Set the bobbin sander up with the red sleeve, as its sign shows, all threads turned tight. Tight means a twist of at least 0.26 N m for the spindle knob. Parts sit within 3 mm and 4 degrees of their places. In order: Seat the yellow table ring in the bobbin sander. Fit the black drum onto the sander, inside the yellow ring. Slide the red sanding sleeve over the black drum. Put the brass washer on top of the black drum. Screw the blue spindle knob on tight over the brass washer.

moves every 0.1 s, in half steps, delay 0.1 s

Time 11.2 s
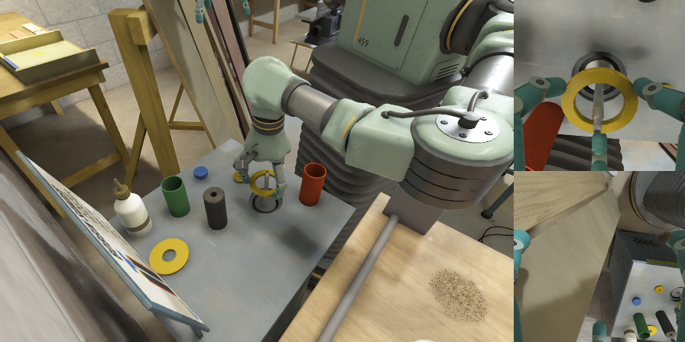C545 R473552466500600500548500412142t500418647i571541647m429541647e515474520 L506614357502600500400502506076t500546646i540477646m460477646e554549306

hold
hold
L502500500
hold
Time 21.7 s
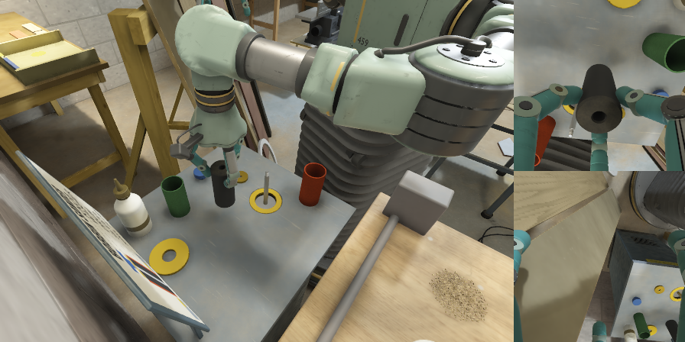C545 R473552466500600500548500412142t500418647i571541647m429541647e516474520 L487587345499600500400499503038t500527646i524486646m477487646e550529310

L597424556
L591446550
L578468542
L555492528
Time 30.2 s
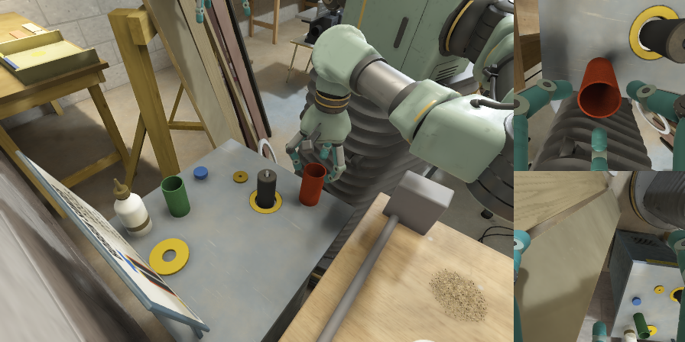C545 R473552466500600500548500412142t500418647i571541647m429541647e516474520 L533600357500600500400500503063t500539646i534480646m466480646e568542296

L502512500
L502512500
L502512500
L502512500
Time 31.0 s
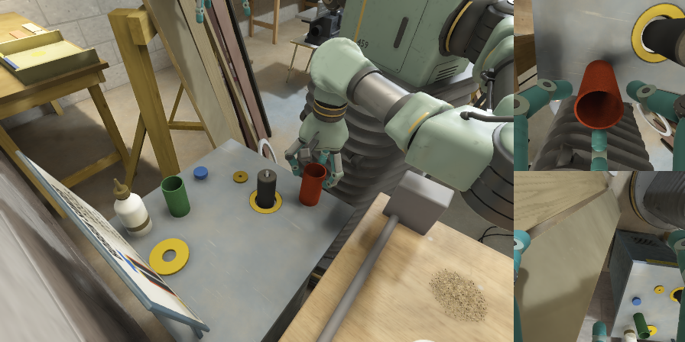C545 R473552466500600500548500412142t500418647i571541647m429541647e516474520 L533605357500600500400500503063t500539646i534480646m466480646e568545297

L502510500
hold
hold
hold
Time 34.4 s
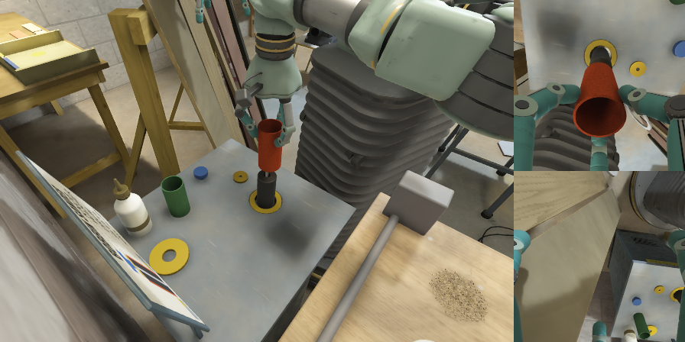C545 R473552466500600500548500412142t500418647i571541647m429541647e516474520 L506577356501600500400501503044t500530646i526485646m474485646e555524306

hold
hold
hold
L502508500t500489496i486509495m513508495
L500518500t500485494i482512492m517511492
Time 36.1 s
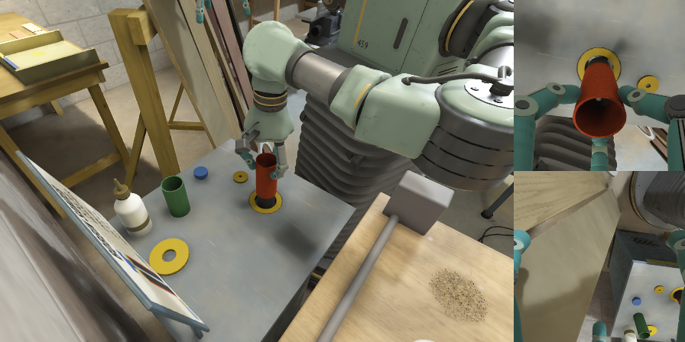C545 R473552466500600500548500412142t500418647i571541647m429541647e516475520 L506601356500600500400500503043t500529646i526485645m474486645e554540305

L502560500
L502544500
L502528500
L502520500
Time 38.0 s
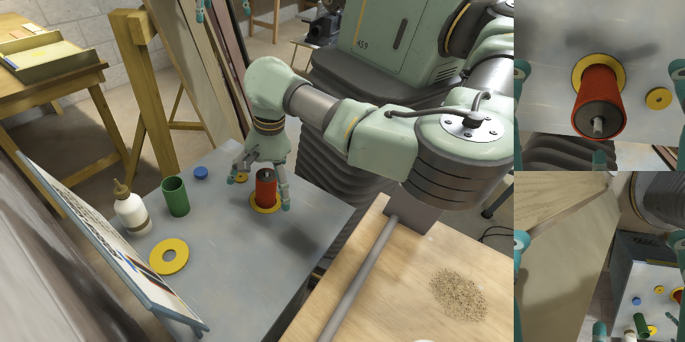C545 R473552466500600500548500412142t500418647i571541647m429541647e516475520 L506611356500600500400500503142t500582647i571459647m430459647e554547306

L502482499i490506500m510505500
L502464499501504502500t500490499i491505499m509505499
L502444499501510502500t500494499i491505499m508505499
L497430505500520500500t500495500i491505500m509505500
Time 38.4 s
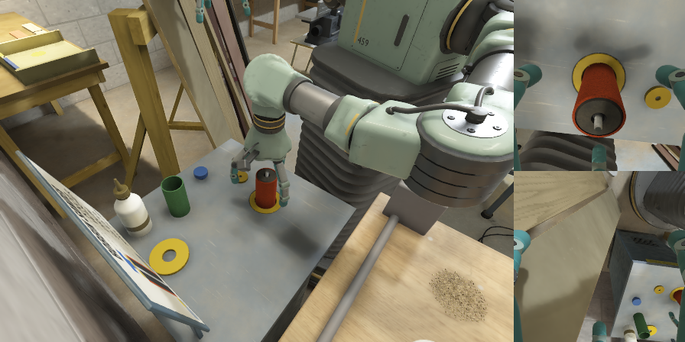C545 R473552466500600500548500412142t500418647i571541647m429541647e515474520 L506608356500600500400500504121t500568647i559466647m441466647e555543305

L491430512500530500500t500495500i490506500m510506500
L476444531500538498500t500494500i490506500m510506500
L461464550500544500500t500493500i490506500m510506500
L445488569500544500500t500492500i490506500m510506500
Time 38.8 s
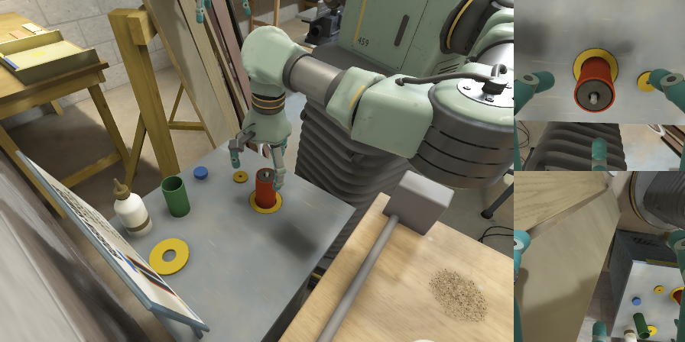C545 R473552466500600500548500412142t500418647i571541647m429541647e515474520 L504598359500600500402500519098t500561647i547473647m453473647e551536308

L437510579500544500500t500492500i490506497m510506497
L437530577500542500500t500492500i490506493m510506493
L446548567500542500500t500492500i489506488m511506488
L463570546500532500500t500490497i496502494m505503493
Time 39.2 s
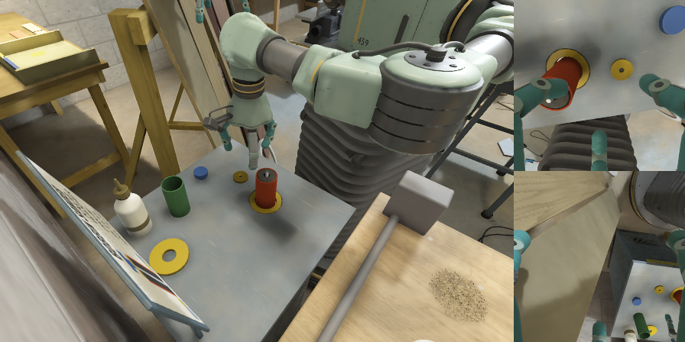C545 R473552466500600500548500412142t500418647i571541647m429541647e515474520 L494600370501600500409501542070t500551647i534481642m466480642e540536320

L481586526500520500500t500488492i496502494m503502494
L493592511t500488490i497501496m502501496
L499590504t500490491i499501499m501501499
L500574500t500490497i491505495m510505495
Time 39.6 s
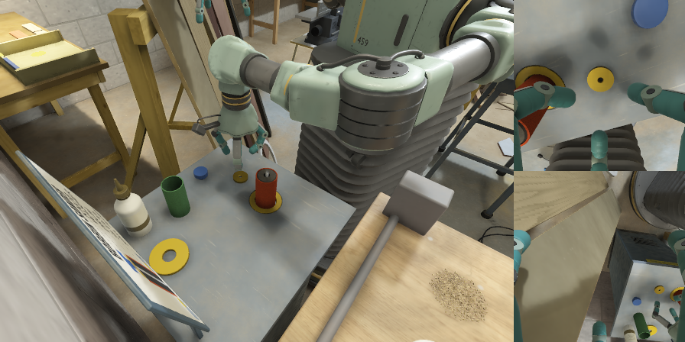C545 R473552466500600500548500412142t500418647i571541647m429541647e515474520 L490613375501600500415501552051t500536638i528484634m472484634e537545324

L502554500t500502501i500500499m501500499
L502532500t500501497
Lt500501496m496498501
hold
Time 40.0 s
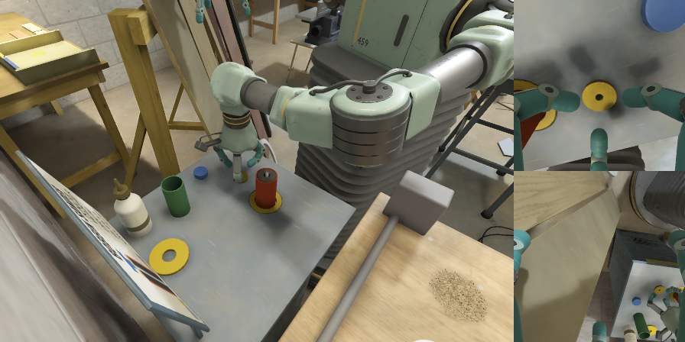C545 R473552466500600500548500412142t500418647i571541647m429541647e515474520 L490622375501600500415501552047t500533634i527484632m474484632e537549325

hold
L502498499
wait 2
L502502499
L502510499
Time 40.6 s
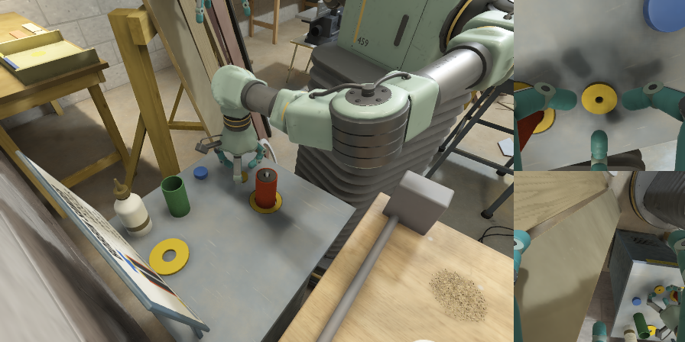C545 R473552466500600500548500412142t500418647i571541647m429541647e515474520 L490622375501600500415501552048t500532632i528484633m473484632e537550325

L502520500
L504528501
L504528501500502502500
L504524499
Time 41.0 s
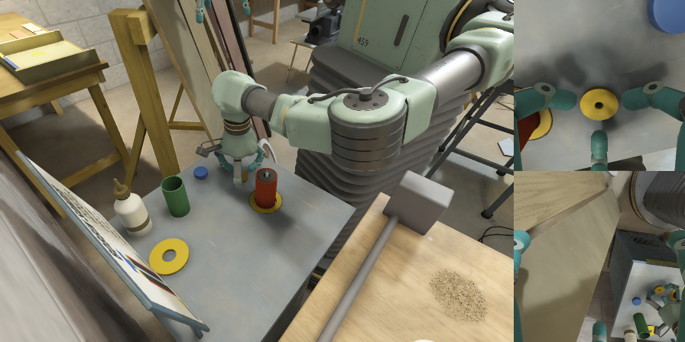C545 R473552466500600500548500412142t500418647i571541647m429541647e515474520 L490626375501600500415501552048t500532632i528484633m473484632e537552326

L502516499
L502512499500500500500
hold
L502504500
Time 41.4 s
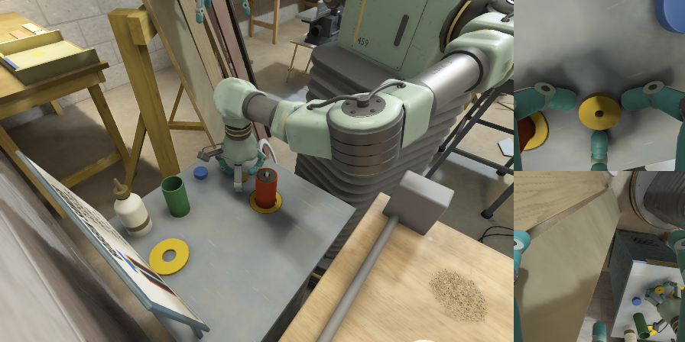C545 R473552466500600500548500412142t500418647i571541647m429541647e515474520 L490629375500600500415501553048t500532632i528484632m473484632e538554326

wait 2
Lt500499501i499501501m501501501
Lt500496501i496503501m504503501
hold
Lt500497500i496503500m504503500
Lt500494500i496502500m504502500
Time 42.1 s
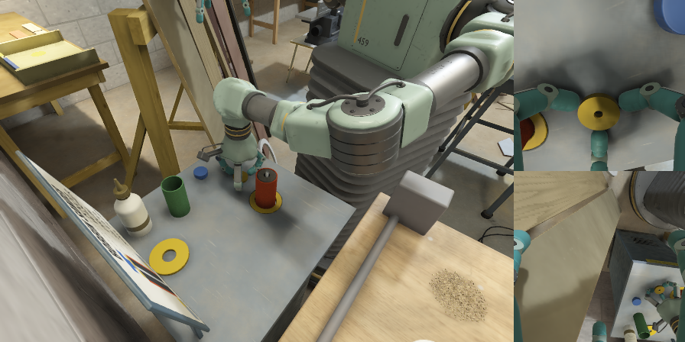C545 R473552466500600500548500412142t500418647i571541647m429541647e515474520 L490629375500600500415501553040t500528633i524486632m476486632e537554326

Li498501500m500500501
Lt500499499i498501499m502501499
Lt500492495i487508492m513508492
Lt500485490i477513483m523513483
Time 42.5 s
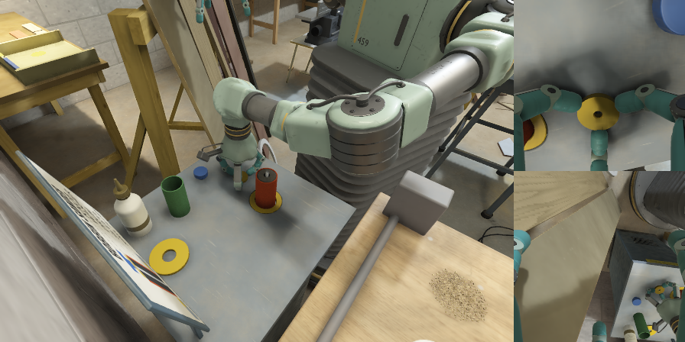C545 R473552466500600500548500412142t500418647i571541647m429541647e515474520 L490629375500600500415501553037t500526632i523487632m477487632e537554326

Lt500480488i474515479m526515479
hold
hold
L504496499t500481488i473514480m524516480
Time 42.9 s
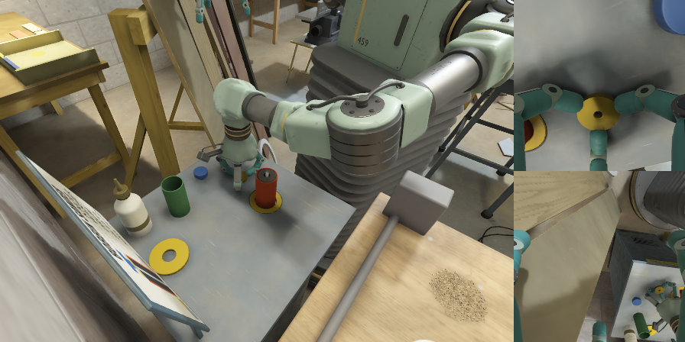C545 R473552466500600500548500412142t500418647i571541647m429541647e515474520 L490629375500600500415500553034t500525632i523488631m479487631e538554326

L504490499
L504476499
L502462499500496500500e499486498
L502440499500486500500
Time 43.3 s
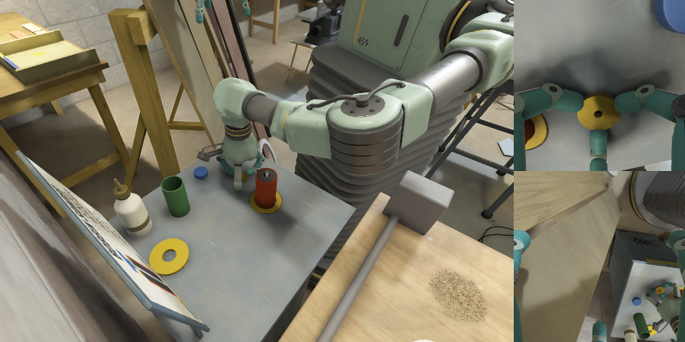C545 R473552466500600500548500412142t500418647i571541647m429541647e515474520 L490628375501600500415501553034t500525632i523488631m480487631e537553326

L502422499500474500500
L508410494500462500500
L514404487500454500500i472512479
L528404472500450500500
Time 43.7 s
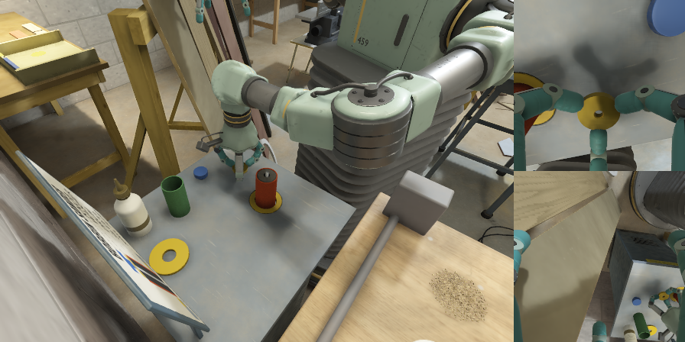C545 R473552466500600500548500412142t500418647i571541647m429541647e515473520 L490616375501600500409501540034t500525632i523488631m480487631e538546323

L538408458500446500500
L548414448500446500500
L552420441500446500500
L555430438500446500500
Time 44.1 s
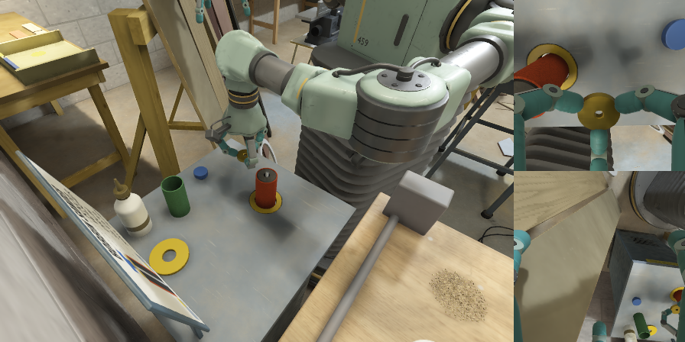C545 R473552466500600500548500412142t500418647i571541647m429541647e515474520 L496603369500600500401500513034t500525632i523488631m479487631e544539315

L555442440500446500500
L549462446500446498500
L542482455500446498500
L529508468500446498500
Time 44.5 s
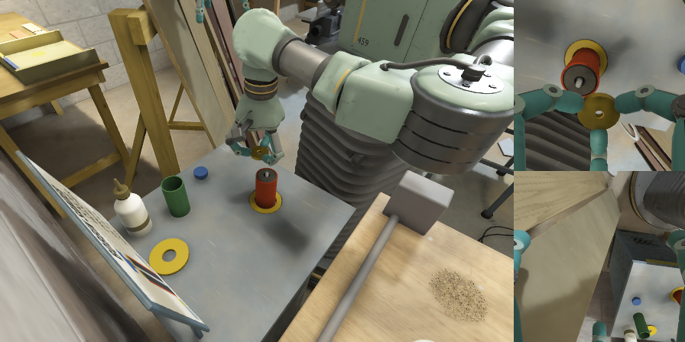C545 R473552466500600500548500412142t500418647i571541647m429541647e515474520 L503594360500600500401500484034t500525632i523488631m479487631e552537307

L519528480498448500500
L511536490498456500500
L505532497498468500500
L502518499500480500500
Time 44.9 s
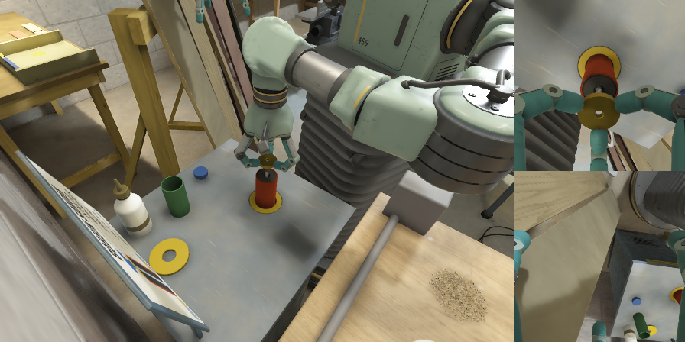C545 R473552466500600500548500412142t500418647i571541647m429541647e515474520 L506598356501600500409501458034t500525632i523488631m479487631e554541305

hold
hold
hold
hold
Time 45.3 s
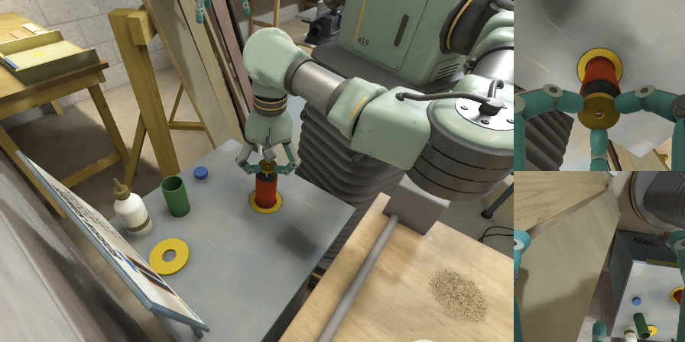C545 R473552466500600500548500412142t500418647i571541647m429541647e515474520 L506600356501600500412501452034t500525632i523488631m479487631e554543305

L502500500
L502502500
L502506500
L502508500t500480486i472512480m524516480
L502510500
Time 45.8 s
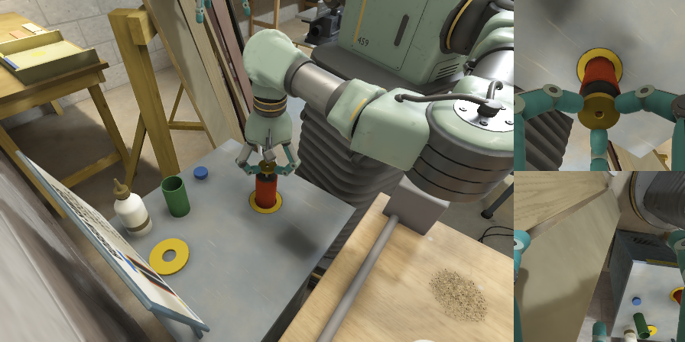C545 R473552466500600500548500412142t500418647i571541647m429541647e515474520 L506601356501600500412501452034t500525632i523488631m479487632e554543306

L502512500
L502512500
L502512499
L502512499
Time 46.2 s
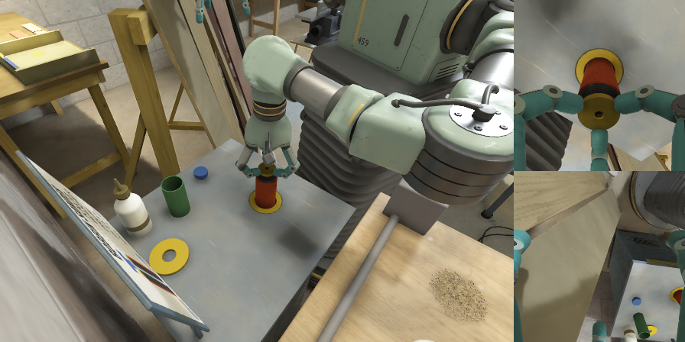C545 R473552466500600500548500412142t500418647i571541647m429541647e515474520 L506604356501600500412501452034t500525632i522487632m478488632e554545306

L504510499
L504512501
L502512500
L502510500e502520500
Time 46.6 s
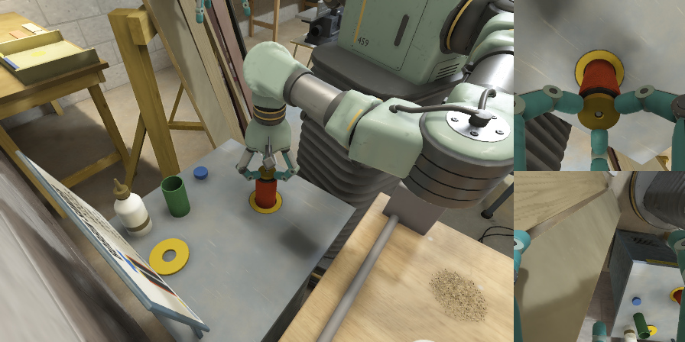C545 R473552466500600500548500412142t500418647i571541647m429541647e515474520 L506606356501600500412501452034t500525632i522487632m478488632e555546306

L502510500e502518500
hold
hold
L502496500
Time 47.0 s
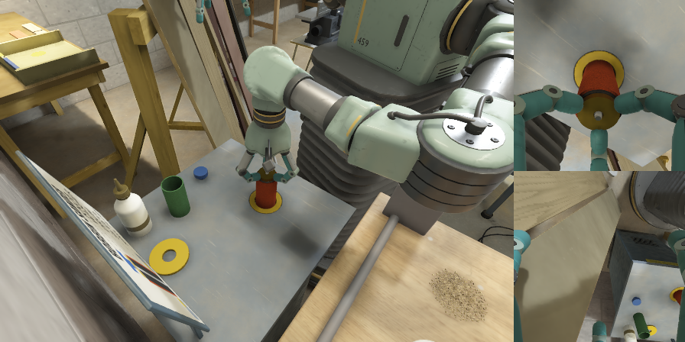C545 R473552466500600500548500412142t500418647i571541647m429541647e515474520 L506607356500600500412501453034t500524632i522487632m478487632e555548306

hold
hold
hold
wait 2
L504498501t500490494i484507491m514509491
